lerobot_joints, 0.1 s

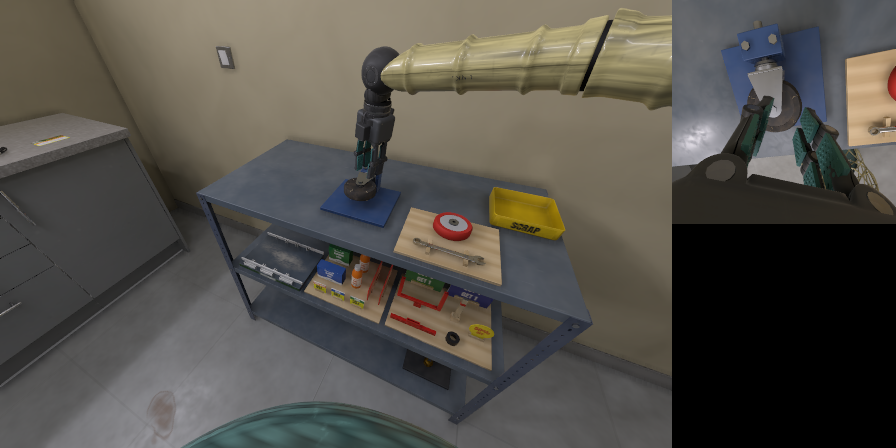R joints 124 14 70 88 119 77 102, 754 122 155, 11 6 -99, -58 -81 -11, 38. Torso joints 468. Camera 132 25 466, 73 23 -64, 30 -95 0
{"j1.pos": 123.9, "j2.pos": 13.9, "j3.pos": 69.8, "j4.pos": 87.7, "j5.pos": 119.2, "j6.pos": 76.5, "j7.pos": 102.0, "grip.pos": 34, "t1.pos": 467.7}

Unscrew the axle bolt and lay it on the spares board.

{"j1.pos": 123.4, "j2.pos": 10.7, "j3.pos": 68.6, "j4.pos": 83.3, "j5.pos": 122.5, "j6.pos": 79.0, "j7.pos": 108.2, "grip.pos": 34, "t1.pos": 467.6}
